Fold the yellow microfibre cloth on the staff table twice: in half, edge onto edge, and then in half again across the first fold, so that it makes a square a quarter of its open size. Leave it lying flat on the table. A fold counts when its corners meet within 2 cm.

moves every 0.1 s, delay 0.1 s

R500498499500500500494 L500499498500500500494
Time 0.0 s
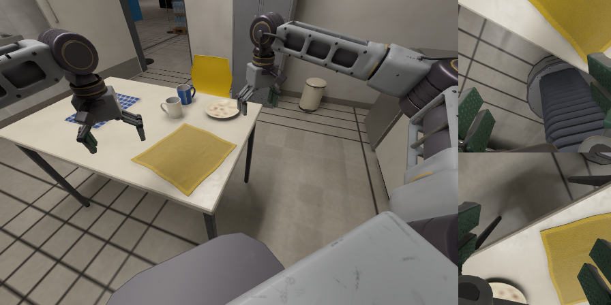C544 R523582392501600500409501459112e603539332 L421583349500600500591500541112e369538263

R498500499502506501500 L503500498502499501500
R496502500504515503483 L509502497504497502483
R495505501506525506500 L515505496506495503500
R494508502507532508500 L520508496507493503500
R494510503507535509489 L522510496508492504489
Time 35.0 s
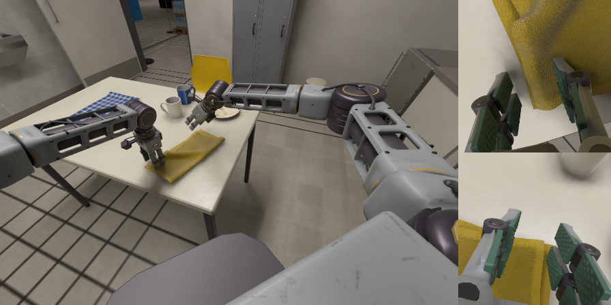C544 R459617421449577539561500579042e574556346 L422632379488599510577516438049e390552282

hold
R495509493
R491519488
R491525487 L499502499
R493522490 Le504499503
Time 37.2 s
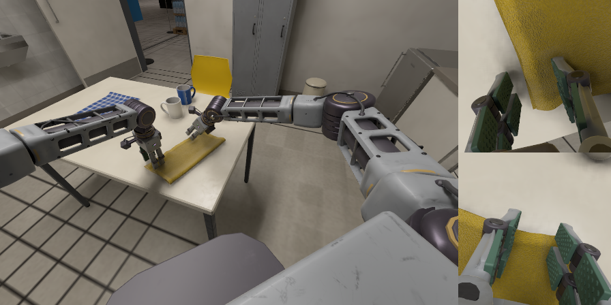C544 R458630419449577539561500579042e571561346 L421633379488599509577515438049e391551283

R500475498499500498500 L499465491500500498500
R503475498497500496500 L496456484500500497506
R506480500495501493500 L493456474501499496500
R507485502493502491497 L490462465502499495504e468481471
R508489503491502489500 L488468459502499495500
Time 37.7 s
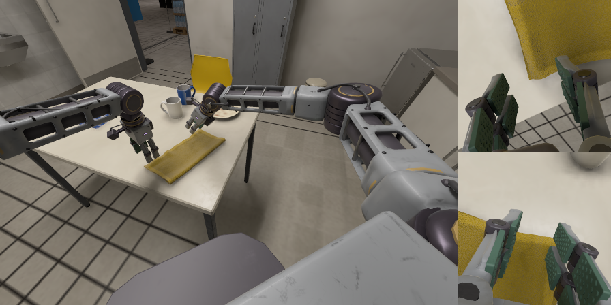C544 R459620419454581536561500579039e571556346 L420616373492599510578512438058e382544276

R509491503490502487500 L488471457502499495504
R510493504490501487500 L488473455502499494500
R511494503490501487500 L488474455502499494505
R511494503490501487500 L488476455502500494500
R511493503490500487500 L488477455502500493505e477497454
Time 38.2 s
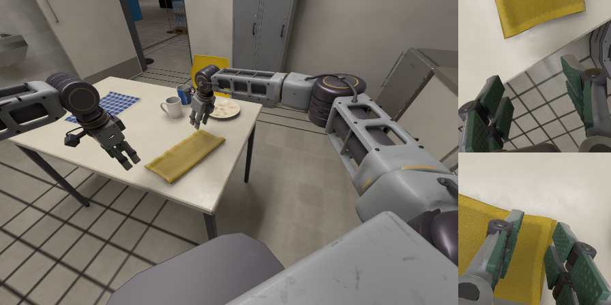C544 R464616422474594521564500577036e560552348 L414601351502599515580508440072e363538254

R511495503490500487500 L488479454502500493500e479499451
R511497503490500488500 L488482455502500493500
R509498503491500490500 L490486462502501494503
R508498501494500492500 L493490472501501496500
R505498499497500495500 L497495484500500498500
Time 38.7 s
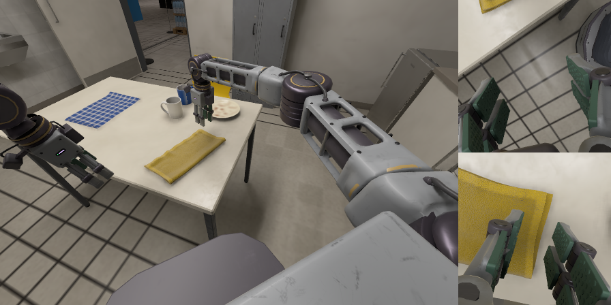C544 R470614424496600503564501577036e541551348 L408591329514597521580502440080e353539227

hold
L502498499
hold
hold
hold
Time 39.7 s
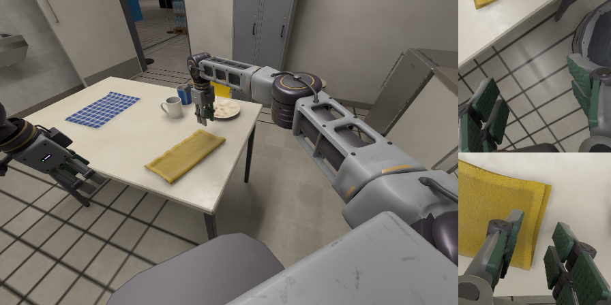C544 R471614425500600500564500577036e537551347 L407590325515597521580500440080e352539223

hold
R502508495
R503517492500499500500
R504524490
R503525489
R503525489500499500500
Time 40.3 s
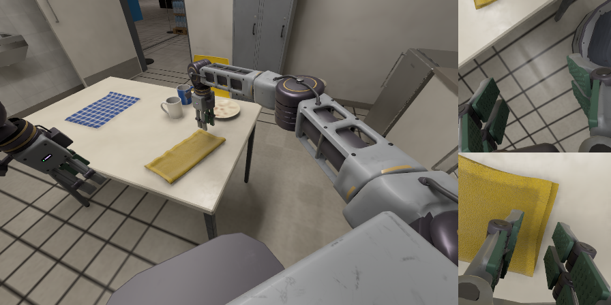C544 R472621422500600500563500578036e540553347 L407590325515597521580500440080e352539223

R503522491
R503517494
R502513497
R501508499
R500507499
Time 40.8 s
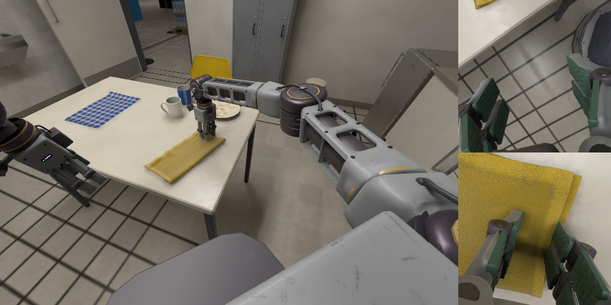C544 R473633419500600500562500578036e543558348 L407590325515597521580500440080e352539223

hold
R501505499
hold
hold
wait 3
R501503499500500500490
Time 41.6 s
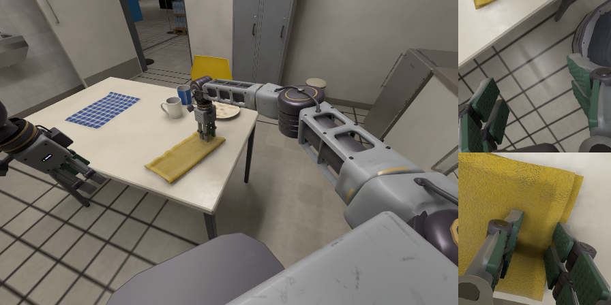C544 R472633419500600500562500578036e542559348 L407590325515597521580500440080e351540224

R501502498500500500490
R501502498500500500490
R501502499500500500490 L501498499
hold
hold
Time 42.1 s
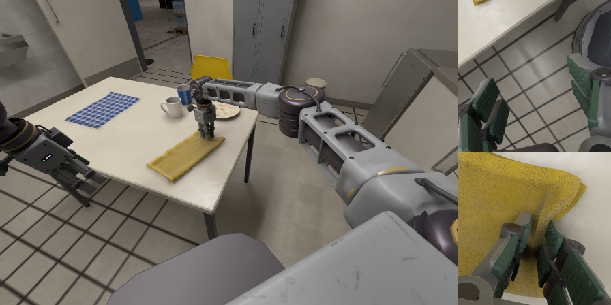C544 R472633419500600500562500578018e543559348 L407590325515597521580500440080e351540223

hold
R502502498500500500491
R502502498500500500491
R502502499500500500494
R501502499500500500495
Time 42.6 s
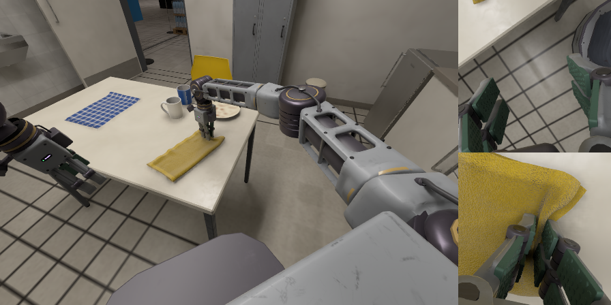C544 R472633419500600500562500578010e543558348 L407590325515597521580500440080e352540223

R501502499500500500495
hold
R501501498
R501492497
R500479497
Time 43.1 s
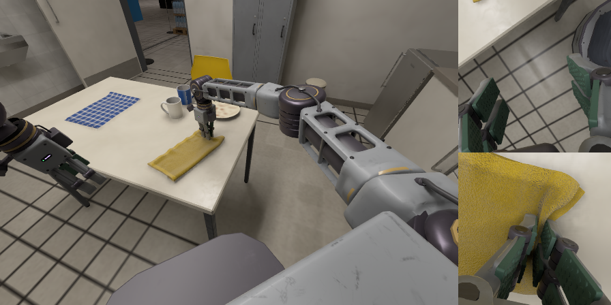C544 R472632419500600500562500578008e543558348 L407590325515597521580500440080e352540223

R496465493
R493457488
R488458482
R484462478e495481499
R480465474
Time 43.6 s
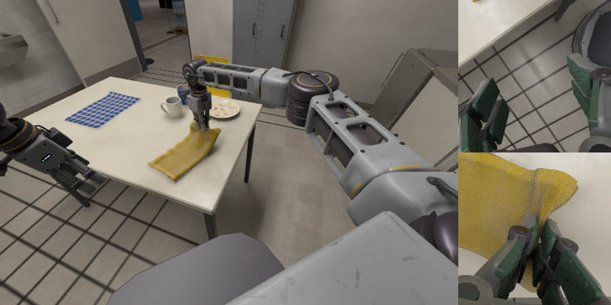C544 R468615413500600500562500578008e546550348 L407590325515597521580500440080e351539223

R479469473
R483477477
R489486483
R494493491
R499497496
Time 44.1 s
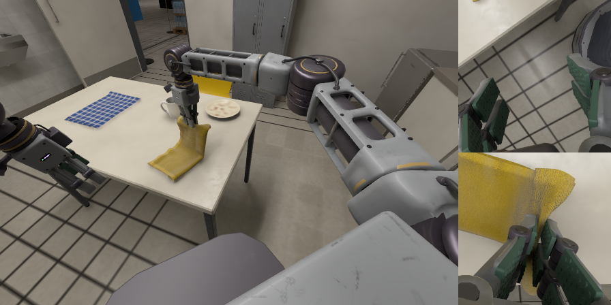C544 R459603402500600500562500578008e545542348 L407589325515597521580500440080e352539223

hold
hold
hold
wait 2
R500499500
hold
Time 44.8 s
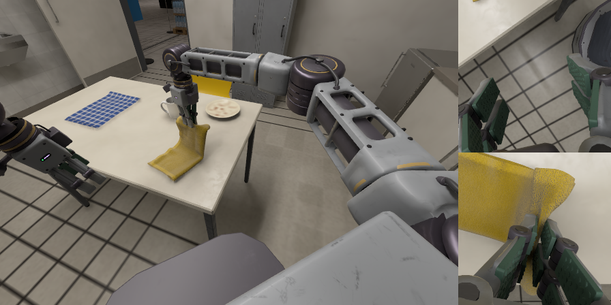C544 R459603402500600500562500578008e545542348 L407590325515597521580500440080e352539223

hold
hold
hold
R494501491
R486505481
R478511472
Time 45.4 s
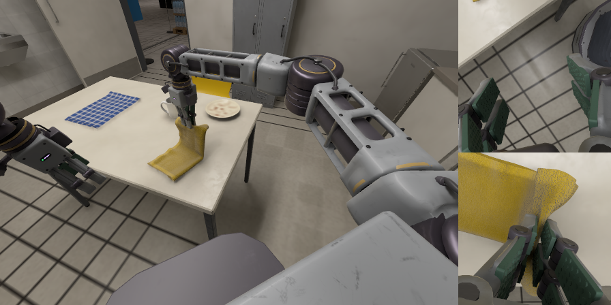C544 R457603399500600500562500578008e544542347 L407590325515597521580500440080e351539223

R475516469
R475522468
R478527470
R480531472
R482531474
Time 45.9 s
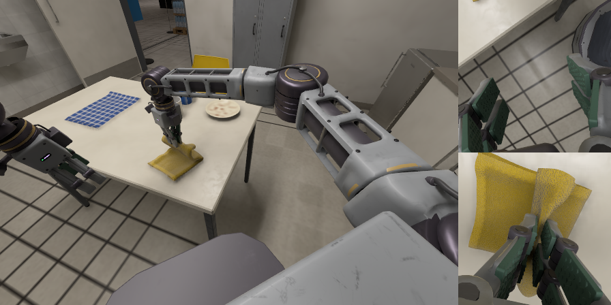C544 R443617383500600500562500578008e537548347 L407590325515597521580500440080e352539223

R487525481
R492516488
R497507494
hold
hold
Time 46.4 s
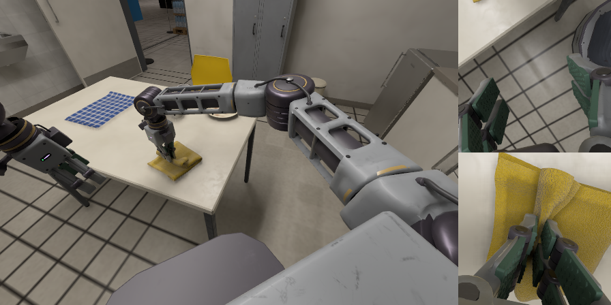C544 R438626377500600500562500578008e534552346 L407590325515597521580500440080e352539223

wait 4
R501499499
hold
hold
R502492500500499500500
R503486501500498500500
R502483498500498500500
R501486494500498500500
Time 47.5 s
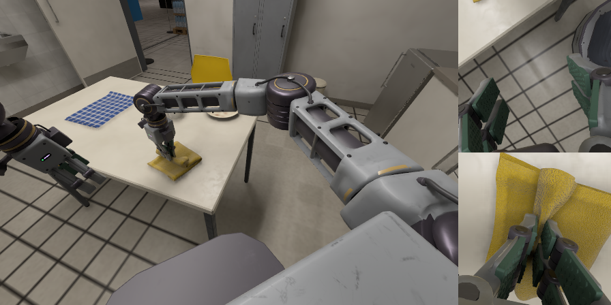C544 R439623377500600500561500579008e534551346 L407590325515597521580500440080e352539223

R499497492500498500500
R497509491
R498514493
R500511497
R502505499
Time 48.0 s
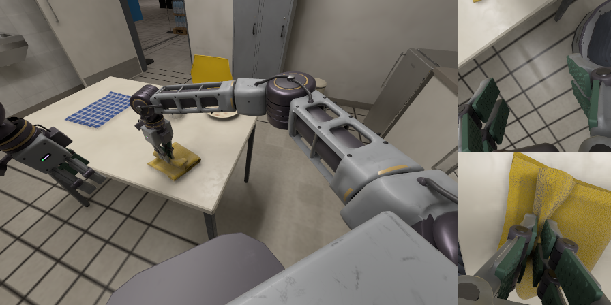C544 R438624374500600500559500580008e534551346 L407590325515597521580500440080e352539223

hold
hold
hold
R501499500500500500520
R502499501500500500540
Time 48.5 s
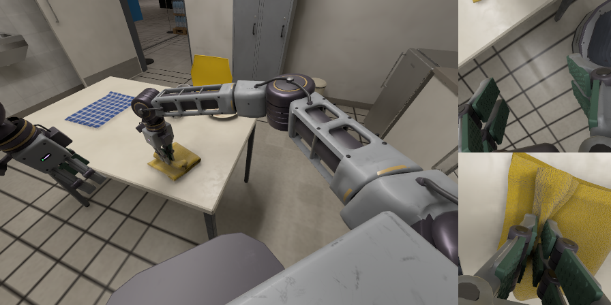C544 R438626374500600500559500580008e534552346 L407590325515597521580500440080e352539223

R503499501
R503500502500500500540
R503501501500500500528
R503502501500500501520
R503502502
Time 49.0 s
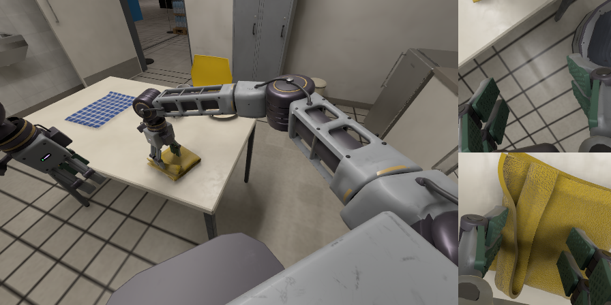C544 R438626375500600500559500580070e534552346 L407590325515597521580500440080e352539223

R502502501
hold
hold
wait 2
R502499500
hold
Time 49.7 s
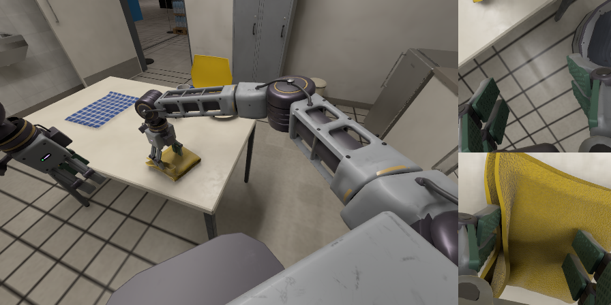C544 R439628375500600500559500580080e535553346 L407590325515597521580500440080e352539223

R501498499
R498498495
R494497490
R491498486
R490498484
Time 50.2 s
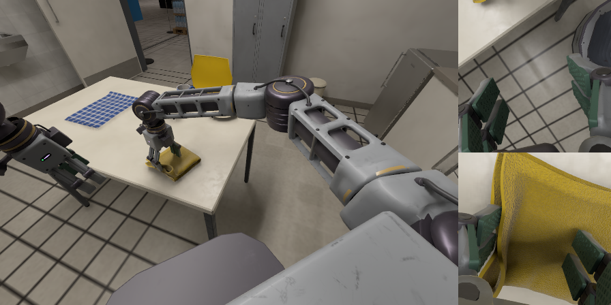C544 R437627373500600500560500580080e534553346 L407590325515597521580500440080e352539223

R489498482
R488498481
R488497481
R489495483
R491485487
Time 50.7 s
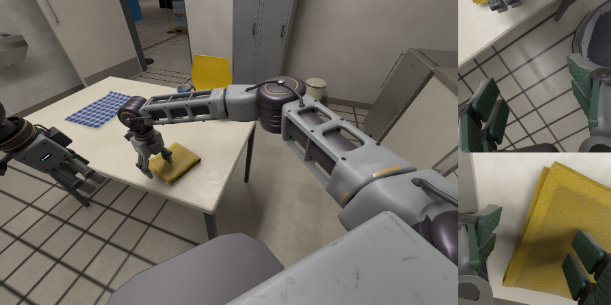C544 R430627363500600500560500580080e529552345 L407590325515597521580500440080e352539223

R495473493500500500504e493485497
R494462506e489483496 Le500499502
R491458519500500500506
R490455529
R494460532
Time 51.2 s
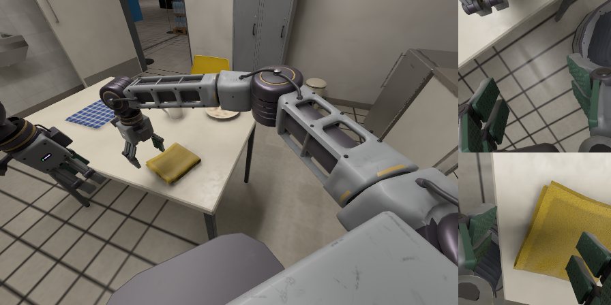C544 R425611367500600500560500580088e524546343 L407590325515597521580500440080e352539223

R498466528
R502476519
R503486510
hold
hold
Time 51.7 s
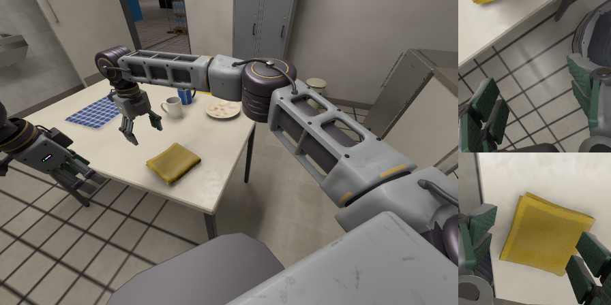C544 R424598378500600500560500580088e519541340 L407590325515597521580500440080e352540223

hold
R506496505 L507507507499500501503
R511493511 L513517516497500502506
R515490518 L519528524495500504500
R517490520 L521534527494500505500e515501548
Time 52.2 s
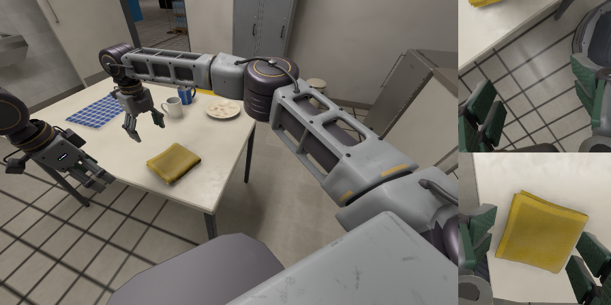C544 R427597381500600500560500580088e520541341 L410595330514597518580500440086e353540229

R518489521 L521538527494500505500e519504550
R518490520 L519539525494501505505e521508548
R517490519 L518540523493501505500e523511546
R517491519 L517542522493501506500e527513546
R517494519 L517544521495501505500e527517541
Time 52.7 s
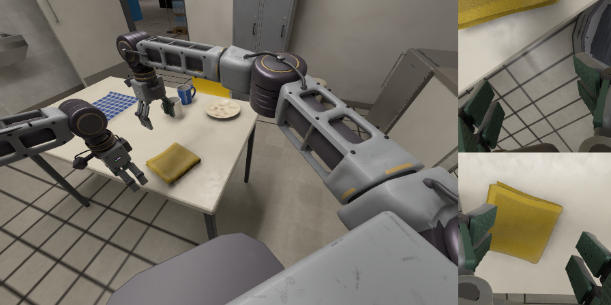C544 R435592392500600500560500580088e523539342 L420617343505600504579499439091e363542254

R516496517 L516543519497500503500e525519534
R512497512 L512534514499500502500e519519524
R507498506 L508524509e513514515
R503498502 L506512507
L505504506
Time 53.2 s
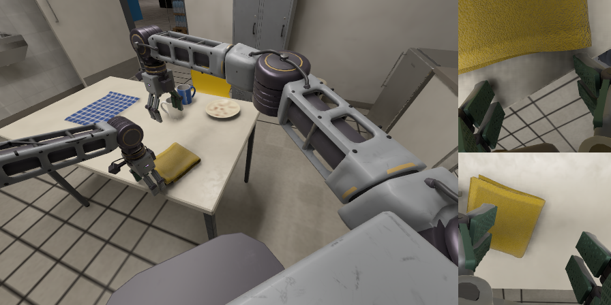C544 R440590399500600500560500580088e525539342 L426635351500600499579500438091e374550269

R501498498 L504498505
L504497504
L505496504
L504497504
L502498502
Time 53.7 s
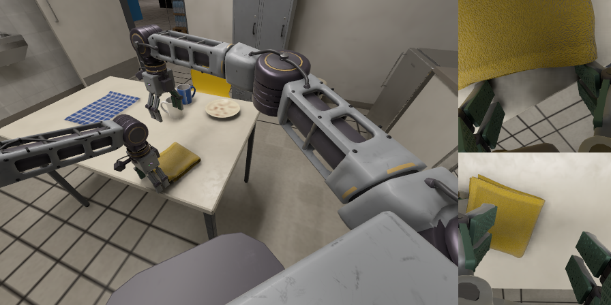C544 R440590399500600500560500580088e525539342 L429635355500600500579500438091e377551272

L501498500
hold
hold
R506503497502500503487 L501496500
R510508494504500505500 L502494502501500499500
R514511493505501507470 L503492502
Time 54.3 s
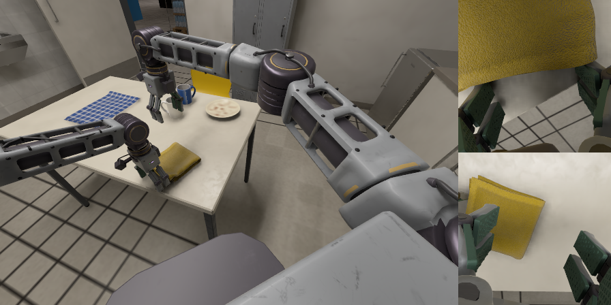C544 R442591399498600502560500580078e528539343 L429634355500600500579500438091e378550272

R514514490506501508500 L503493502501500499500
R514516488506501509500 L503493503502500499500
R513518485506500509484 L503494503502500499500
R512522482507500509500 L504495504502500499500
R511528478508500510480 L505497505
